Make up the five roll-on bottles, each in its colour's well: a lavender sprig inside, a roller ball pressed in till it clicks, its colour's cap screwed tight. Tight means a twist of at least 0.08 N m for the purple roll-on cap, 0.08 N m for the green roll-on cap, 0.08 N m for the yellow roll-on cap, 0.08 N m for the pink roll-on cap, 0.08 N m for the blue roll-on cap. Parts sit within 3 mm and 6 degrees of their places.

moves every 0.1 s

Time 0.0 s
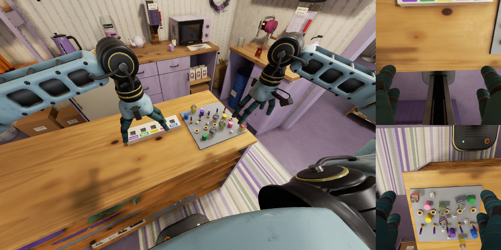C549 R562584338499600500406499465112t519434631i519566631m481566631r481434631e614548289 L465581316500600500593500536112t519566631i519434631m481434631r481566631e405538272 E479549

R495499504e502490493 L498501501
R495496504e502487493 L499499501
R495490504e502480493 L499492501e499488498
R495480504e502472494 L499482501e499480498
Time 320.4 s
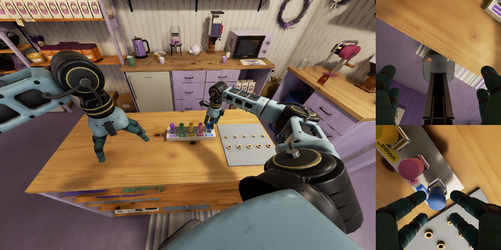C547 R536634377500600501554499584032t519476631i519524631m481524631r481476631e587574322 L451582306500600500584500554112t519566631i519434631m481434631r481566631e402538251 E467547

R508507497499488500500
hold
hold
R501502502t500505500i500494500m500494500r500506500
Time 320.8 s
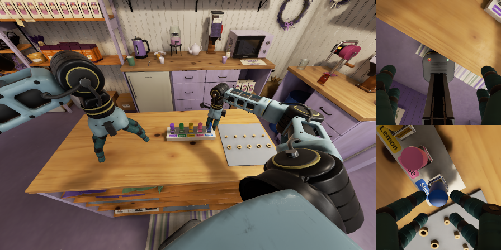C547 R538635376500600500548500588032t519476631i519524631m481524631r481476631e588573321 L451582306500600500584500554112t519566631i519434631m481434631r481566631e402538251 E467547

hold
Rt500505500i500494500m500494500r500506500
Rt500501500i500499500m500494500r500506500
Rm500494500r500506500
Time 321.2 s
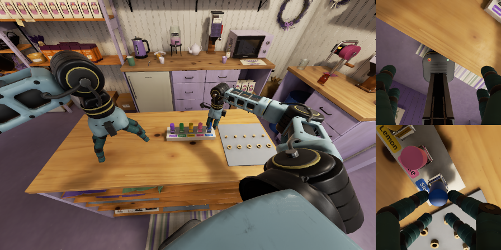C547 R538634376500600500548500588024t519480631i519520632m481516632r481484631e588573321 L451582306500600500584500554112t519566631i519434631m481434631r481566631e402538251 E467547

Rm500494500r500506500
Rm500494500r500506500
Rm500494500r500506500
Rm500494500r500506500
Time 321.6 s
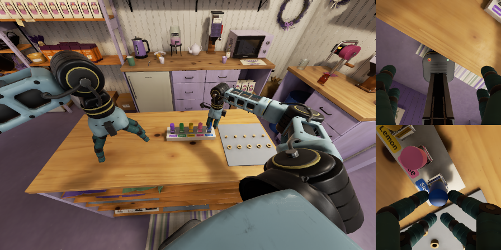C547 R538634376500600500548500588025t519480631i519520632m481509632r481491631e588573321 L451582306500600500584500554112t519566631i519434631m481434631r481566631e402538251 E467547

Rm500494500r500506500
Rt500506498i500491497m500493497r500506497
Rt500514495i500479492m500483490r500517490
Rt500520491i500469485m500474482r500526482
Rt500521491i500468483m500473481r500527481
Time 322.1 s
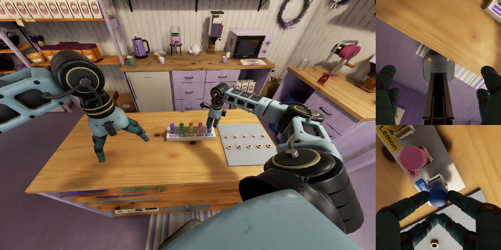C547 R538635376500600500548500588020t518482630i519519631m481505630r481495630e588573321 L451582306500600500584500554112t519566631i519434631m481434631r481566631e402538251 E467547

Ri500467483
hold
hold
hold
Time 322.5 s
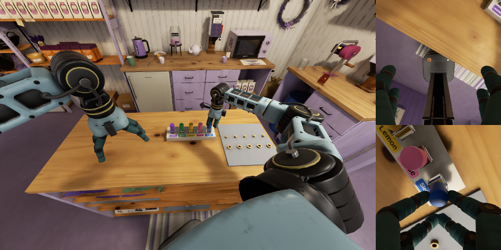C547 R538635376500600500548500588020t518482630i519518631m481505630r481495630e588573321 L451582306500600500584500554112t519566631i519434631m481434631r481566631e402538251 E467547

Rt500517493i500472486m500477485r500523485
R500502501500504500500t500511496i500481492m500486492r500514492
R499502500500512500500t500509497i500484494m500489494r500511494
R499502499500519500500m500488494
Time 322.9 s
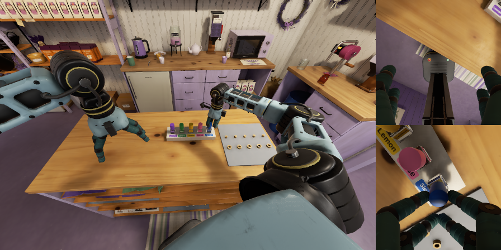C547 R538635376500600500553500585021t518482630i519519631m481506630r481494630e588573321 L451582306500600500584500554112t519566631i519434631m481434631r481566631e402538251 E467547

R498502499500523500500
R498502499500525500500
R497502499500526500500
R497502499500526501500t500510497i500483493m500487493r500513493
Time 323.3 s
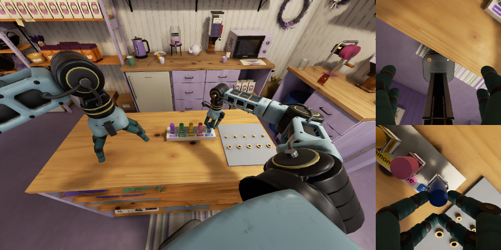C547 R537635375501600500574499568021t518482630i519519631m481506630r481494630e589573321 L451582306500600500584500554112t519566631i519434631m481434631r481566631e402538251 E467547

R497502499500526501500t500511497i500482493m500486493
R497502499500526500500r500514493
R497502500500526500500
R496503500500526500500i500481492m500486492
